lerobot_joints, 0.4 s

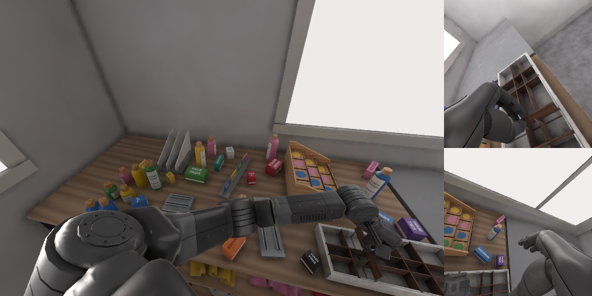R joints 109 33 -76 81 -107 91 -134, 572 -166 447, 0 0 -100, 100 0 0, 96, tips 15 -12 123, 21 106 124, 4 106 125, -13 107 122, -28 104 102. L joints 51 -1 -52 71 43 -63 -6, 526 -129 91, 4 -7 -100, -55 83 -8, 0, tips 14 -39 124, 24 -51 126, 5 -53 125, -10 -43 56, -22 -42 51. Torso joints 336. Base. Head 42 36. Camera 66 57 643, 59 54 -60, 67 -74 -1
{"right_j1.pos": 108.6, "right_j2.pos": 32.7, "right_j3.pos": -75.5, "right_j4.pos": 80.8, "right_j5.pos": -106.5, "right_j6.pos": 90.9, "right_j7.pos": -134.1, "right_grip.pos": 100, "right_thumb_x.pos": 14.9, "right_thumb_y.pos": -12.0, "right_thumb_z.pos": 123.1, "right_index_x.pos": 21.1, "right_index_y.pos": 105.6, "right_index_z.pos": 124.2, "right_middle_x.pos": 3.9, "right_middle_y.pos": 106.3, "right_middle_z.pos": 125.3, "right_ring_x.pos": -12.5, "right_ring_y.pos": 106.7, "right_ring_z.pos": 121.6, "right_little_x.pos": -28.1, "right_little_y.pos": 104.3, "right_little_z.pos": 102.2, "left_j1.pos": 51.4, "left_j2.pos": -0.9, "left_j3.pos": -52.0, "left_j4.pos": 70.8, "left_j5.pos": 43.1, "left_j6.pos": -63.2, "left_j7.pos": -6.4, "left_grip.pos": 0, "left_thumb_x.pos": 14.4, "left_thumb_y.pos": -38.6, "left_thumb_z.pos": 124.0, "left_index_x.pos": 23.6, "left_index_y.pos": -51.4, "left_index_z.pos": 125.6, "left_middle_x.pos": 5.1, "left_middle_y.pos": -52.9, "left_middle_z.pos": 124.8, "left_ring_x.pos": -10.1, "left_ring_y.pos": -42.6, "left_ring_z.pos": 55.7, "left_little_x.pos": -21.7, "left_little_y.pos": -41.6, "left_little_z.pos": 50.8, "t1.pos": 336.1, "forward.pos": 0.0, "left.pos": 0.0, "turn_left.pos": 0.0, "pan.pos": 42.0, "tilt.pos": 36.1}

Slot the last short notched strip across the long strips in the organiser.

{"right_j1.pos": 108.6, "right_j2.pos": 32.7, "right_j3.pos": -75.5, "right_j4.pos": 80.8, "right_j5.pos": -106.5, "right_j6.pos": 90.9, "right_j7.pos": -134.1, "right_grip.pos": 100, "right_thumb_x.pos": 14.9, "right_thumb_y.pos": -12.0, "right_thumb_z.pos": 123.1, "right_index_x.pos": 21.1, "right_index_y.pos": 105.6, "right_index_z.pos": 124.2, "right_middle_x.pos": 3.9, "right_middle_y.pos": 106.3, "right_middle_z.pos": 125.3, "right_ring_x.pos": -12.6, "right_ring_y.pos": 106.7, "right_ring_z.pos": 121.6, "right_little_x.pos": -28.2, "right_little_y.pos": 104.3, "right_little_z.pos": 102.2, "left_j1.pos": 50.7, "left_j2.pos": -1.0, "left_j3.pos": -52.8, "left_j4.pos": 71.8, "left_j5.pos": 40.5, "left_j6.pos": -62.7, "left_j7.pos": -4.4, "left_grip.pos": 0, "left_thumb_x.pos": 17.8, "left_thumb_y.pos": -59.3, "left_thumb_z.pos": 115.6, "left_index_x.pos": 20.9, "left_index_y.pos": -40.2, "left_index_z.pos": 120.7, "left_middle_x.pos": 5.1, "left_middle_y.pos": -44.9, "left_middle_z.pos": 120.8, "left_ring_x.pos": -10.4, "left_ring_y.pos": -42.1, "left_ring_z.pos": 56.1, "left_little_x.pos": -20.9, "left_little_y.pos": -40.7, "left_little_z.pos": 51.7, "t1.pos": 336.1, "forward.pos": 0.0, "left.pos": 0.0, "turn_left.pos": 0.0, "pan.pos": 41.9, "tilt.pos": 36.1}
